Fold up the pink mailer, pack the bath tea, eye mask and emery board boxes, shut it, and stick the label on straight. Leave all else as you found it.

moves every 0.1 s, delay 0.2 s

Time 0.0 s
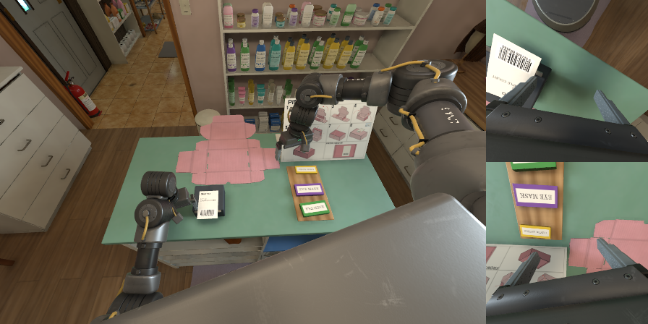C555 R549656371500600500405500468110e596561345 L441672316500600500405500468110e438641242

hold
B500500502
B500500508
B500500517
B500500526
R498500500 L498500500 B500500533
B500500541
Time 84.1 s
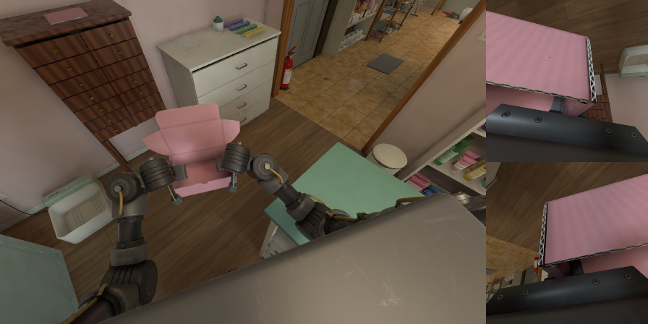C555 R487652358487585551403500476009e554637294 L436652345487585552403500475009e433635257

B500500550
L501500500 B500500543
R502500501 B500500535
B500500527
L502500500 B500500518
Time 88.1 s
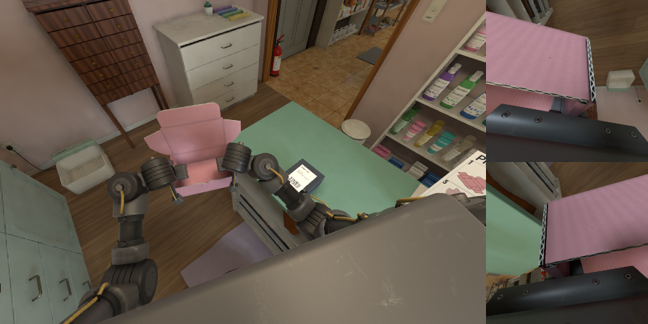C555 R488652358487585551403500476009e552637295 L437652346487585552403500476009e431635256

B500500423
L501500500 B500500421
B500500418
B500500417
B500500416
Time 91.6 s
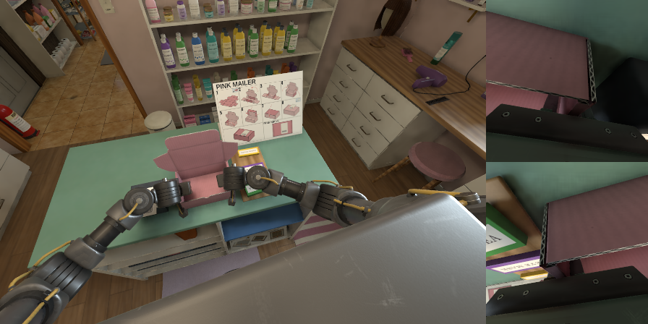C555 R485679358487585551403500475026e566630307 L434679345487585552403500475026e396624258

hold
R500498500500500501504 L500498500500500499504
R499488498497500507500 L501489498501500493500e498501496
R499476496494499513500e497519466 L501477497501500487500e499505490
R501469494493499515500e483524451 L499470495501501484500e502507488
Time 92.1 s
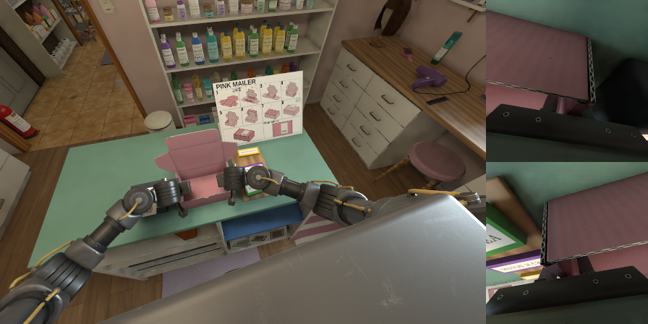C555 R485676357481586548403493475030e566632304 L435676344492585552403507475030e395625256

R503476496495500512500e480517462 L500476495501501486500
R503490498e493504491 L499488498
Re506494517
Re511489526
Re512487527
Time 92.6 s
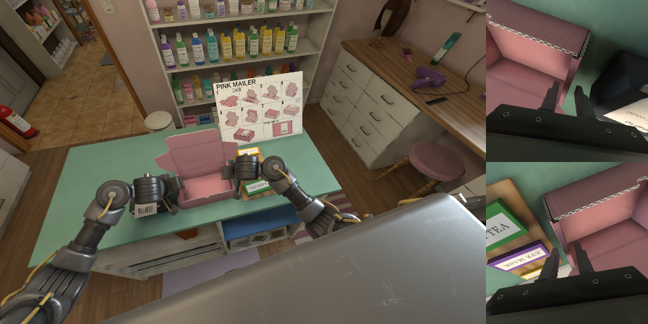C554 R486668356469585543406478475030e563637295 L435668344506585553405522476030e396627254

Re512485529 L500499499
Re512483529
Re511481530
Re510479531
R503495500498498503506e515480527 L498494499500501496503
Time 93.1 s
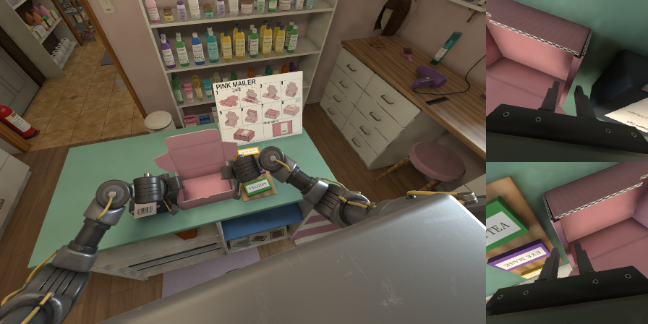C555 R486668356469585544405479475030e569629309 L435668343506585553405522476030e396627254

R510482499495494510500e528484516 L493477495501505485500
R518473499495487511509 L486466490502511478500e468485491
R521477499499478503500 L479467487501520479500e450471490
R522484502504471495507 L472472487502526482500e445460493
R524490504506468492500e525474518 L468477489502529483500e450456499
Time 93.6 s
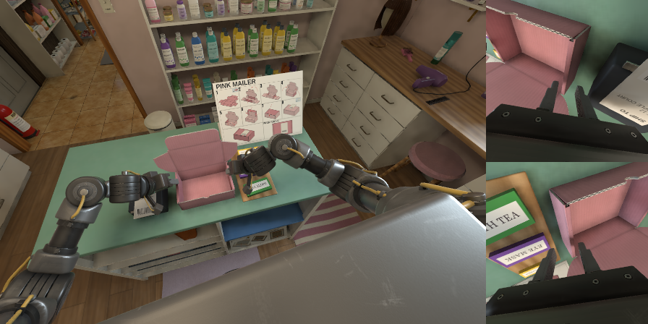C555 R492660356455583533414469460043e582619319 L429657340534579551411544491033e383621251

R526493504506468491507e526469519 L471477492503529485497e460454508
R526494502506468491500e524467519 L479475498507529489500e470453518
R525495500506468491505e518466519 L488475505512527495500e481457524
R522497497505469489500e509464522 L496478512517525501500e492468526
R518498495504470487503e499460527 L501479517520524505500
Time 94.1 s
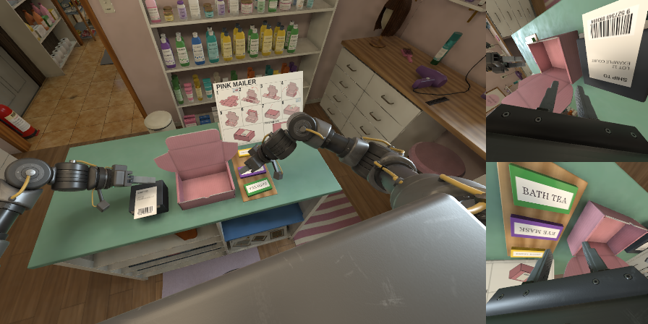C555 R505656357454587516447487416062e594603328 L417645337571564531429559539033e365598255

R514499492503470484500e488458530 L506479520522524506500
R511500490502471483504e479460529 L509479522522523506500
R509501488502472482500e471461528 L510479523522523507500
R508503488502472482503e464462526 L511478523522523507500
R507504488502472482500e459464523 L511478523522523507500e512467531
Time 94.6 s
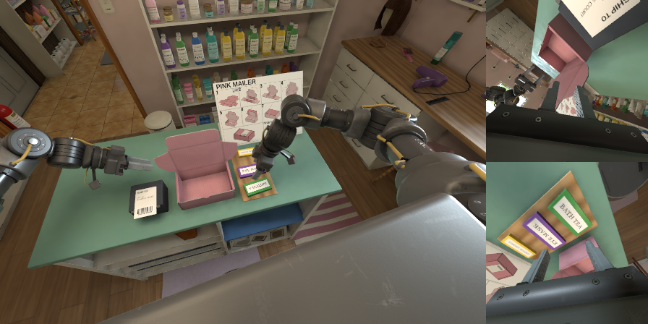C555 R513656351478598501501501400072e588583342 L421633349576561522455525586030e368585271

R506509489502475483500e459470517 L509481520519520506500e510466526
R505521490502482488500e467484510 L504489511511511503500
R504526492501490493500e479496504
R503516495500496497500e490501501
Re497501500
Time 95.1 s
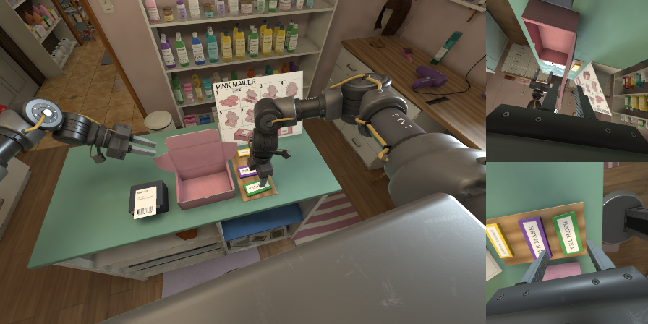C555 R515665347500600500534500406072e571571349 L424627355577561518475503597030e372574281

hold
L500500500
R500507500
R500524501
R500537501
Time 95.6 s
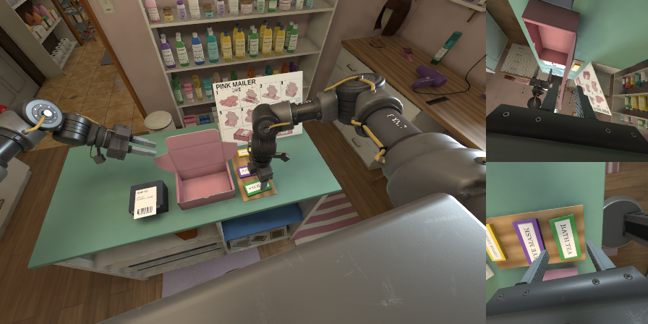C555 R515667347500600500535500406072e570572349 L424627356577561518475503597030e372574281

R500535500
R500525500
R500512500
hold
hold
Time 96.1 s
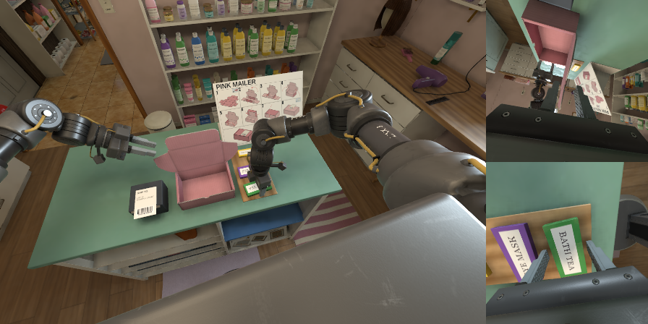C555 R515680347500600500535500406072e568581347 L424627355577561518475503597030e372574281

R500499500500500500479
hold
hold
hold
hold
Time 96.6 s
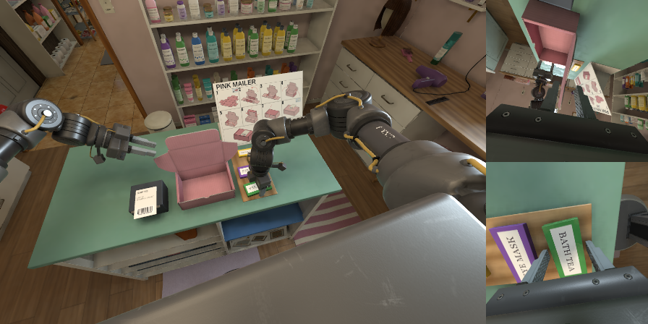C555 R515680347500600500535500406056e568581347 L424627355577561518475503597030e372574281

hold
R500492500500500500495
R500471500e505481506
R499453501e506469509
R495447504500501500500e500459511
R486456510500502500500e487460510
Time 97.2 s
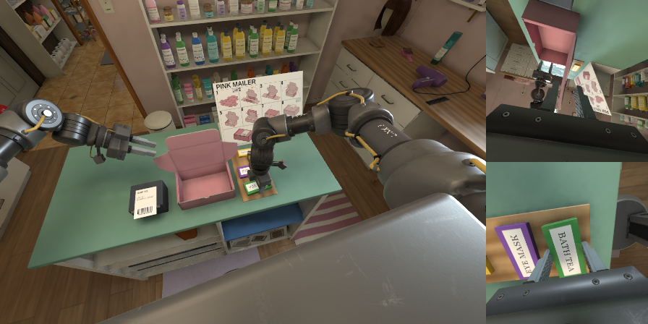C555 R515672347500600500535500406055e570574349 L424627355577561518475503597030e372574281

R471474518500505500500e471473507
R458491520499507500500e457490503
R450500511500505500500e450502499
R446501500501502500500
R447502490
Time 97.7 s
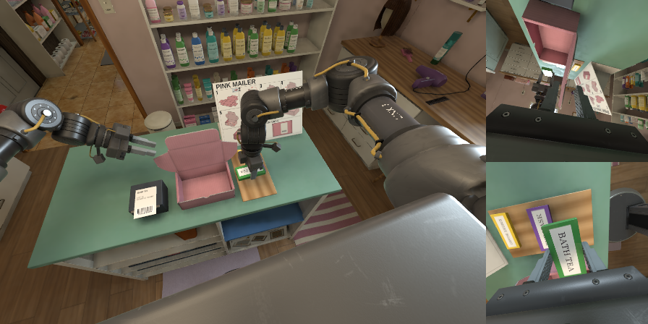C555 R502658354500600499527500404055e554564352 L424627355577561518475503597030e372574281

R447502486
R448502486
R448503486
R447503486
R456502488
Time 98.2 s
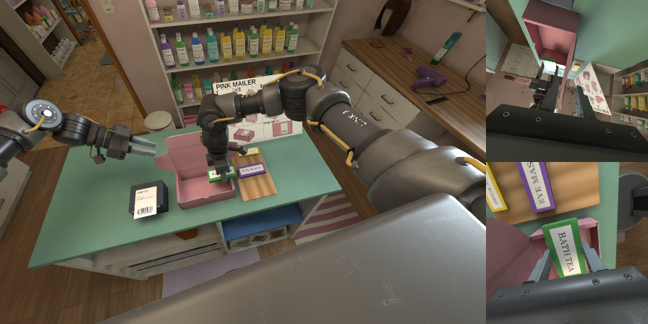C555 R471659348500600500527500404055e527567345 L424627356577561518475503597030e372574281

R475500493
hold
hold
hold
hold
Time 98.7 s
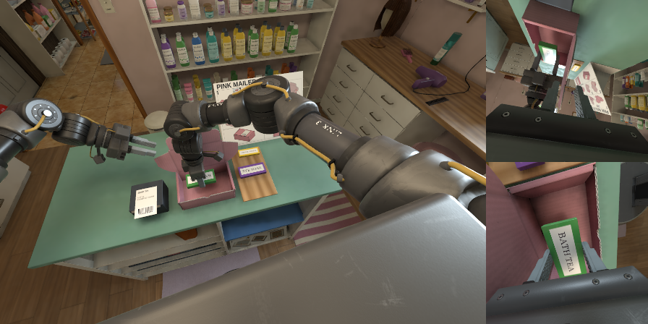C555 R459660345500600501527501404055e515568340 L424627356577561518475503597030e372574281

R499519500
R499536500
R500542499
R501536501e493520489
R501528500e493515491
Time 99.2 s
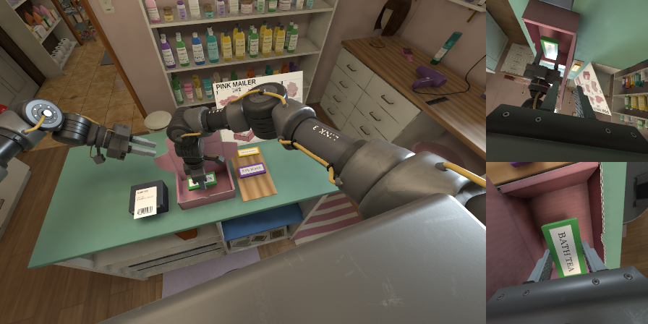C555 R459671345500600500527500404055e513576336 L424627356577561518475503597030e372574281

R501520500500500500519
R500511500
hold
hold
hold
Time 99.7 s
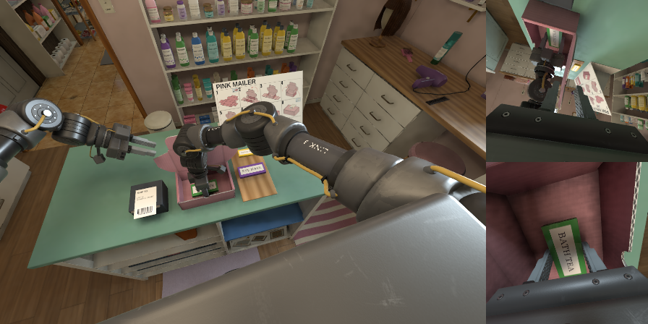C555 R459681345500600500527500404069e510581333 L424627356577561518475503597030e372574281

hold
R500496499
R500479499
R502461500
R507453503
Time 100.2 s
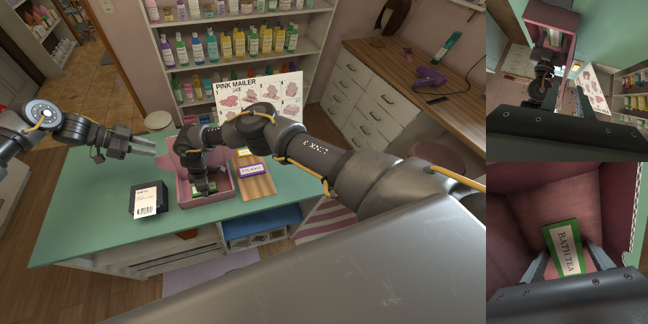C555 R459679345500600500527500404074e511579334 L424627355577561518475503597030e372574281

R516455504
R530468507
R541481511e542485521
R548491513e546490519
R549495513e547492516
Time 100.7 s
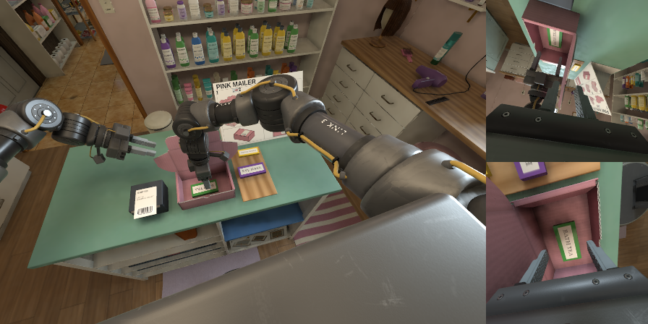C555 R468659347500600501527501404074e526567345 L424627356577561518475503597030e372574281

R550498512
R548498512
R547497513
R547498515
R542499522
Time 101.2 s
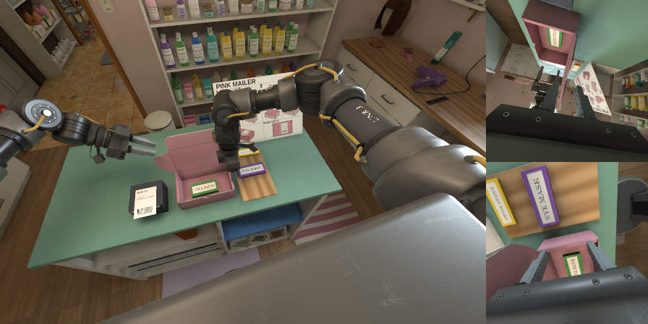C555 R493657354500600500527500404074e551564351 L424627355577561518475503597030e372574281

R534504529500501500497
R519517527
R507529521e495513498
R500523511
hold
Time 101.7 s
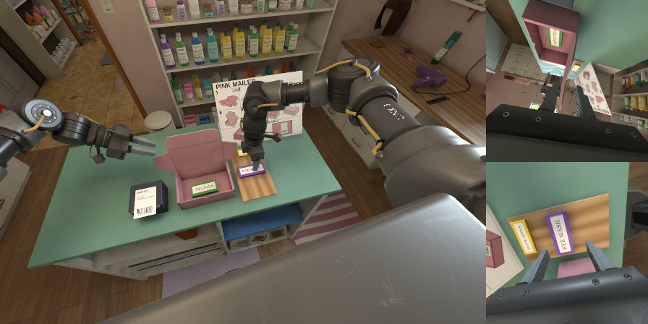C555 R510663367500600500526500403071e561566351 L424627355577561518475503597030e372574281

hold
hold
hold
hold
hold
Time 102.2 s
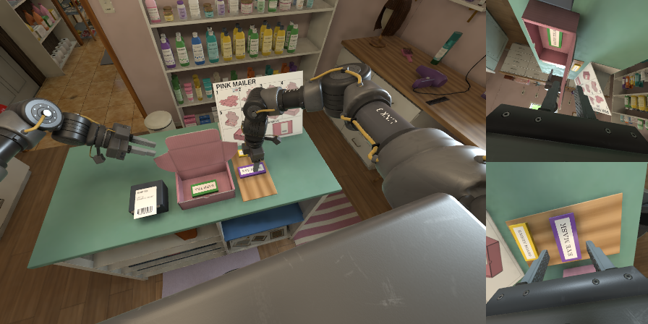C555 R510665368500600500526500403071e561567351 L424627356577561518475503597030e372574281

hold
R500500500
R500503500
R500518500
R500534500500501500500
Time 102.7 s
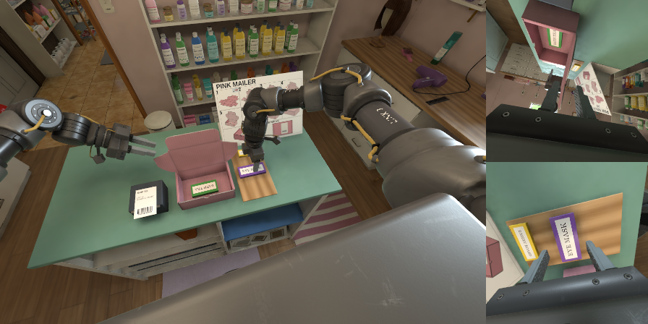C555 R510665368500600500526500403071e561567351 L424627356577561518475503597030e372574281

R500537500
R500528500
R500514500
hold
R500500500
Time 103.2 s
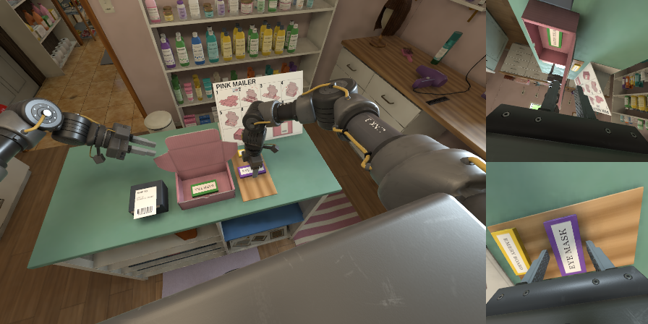C555 R510680368500600500525500403071e557577349 L424627355577561518475503597030e372574281

R500500500500500500479
hold
hold
hold
hold
